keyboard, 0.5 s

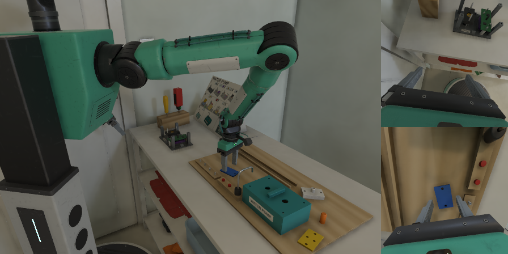R 145 567 903, 0 100 0, -71 -1 -71, 58. L -379 514 1192, 46 85 24, 46 0 -89, 110. Base. Camera 610, -1 40 92, 100 3 0

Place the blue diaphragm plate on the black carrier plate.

R> f17 w1
